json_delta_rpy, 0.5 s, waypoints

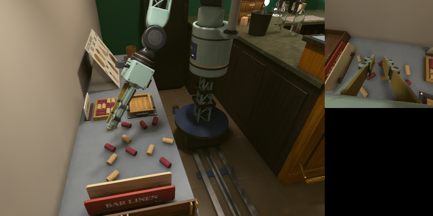R 708 742 140, 54 30 -78, 16 -95 -26, 31. Base. Camera 640 1371 625, -16 -80 -58, -98 20 -1

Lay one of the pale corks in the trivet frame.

{"arm": {"position": {"x": 7.3, "y": 133.8, "z": -58.0}, "rotation": {"roll": -9.5, "pitch": -22.4, "yaw": 27.4}}, "base": {"forward": 0.0, "left": -0.1, "turn_left": 0.0}}
